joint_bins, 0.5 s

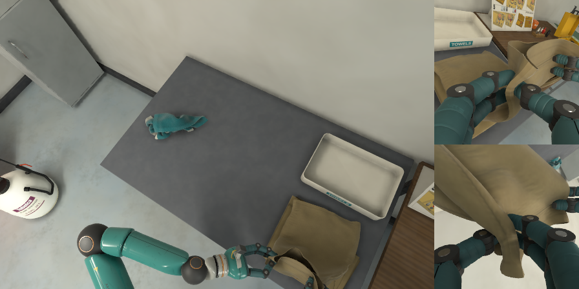R joints 82 86 -36 143 62 -42 -18, 469 -71 271, 61 70 -38, -59 72 38, 0, tips 0 -10 143, 12 6 146, -12 9 147. L joints 109 91 -68 144 -128 34 -6, 469 62 269, 61 -70 -38, -59 -72 36, 0, tips 0 12 145, 12 1 145, -12 -1 146. Torso joints 391. Base. Camera 423 115 1170, 28 29 -92, 53 -84 -10

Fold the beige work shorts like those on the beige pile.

143 121 125 110 141 124 111 0 128 128 128 128 128 128 128 128 128 140 122 128 109 151 128 107 0 128 128 128 128 128 128 128 128 128 128 128 128 128
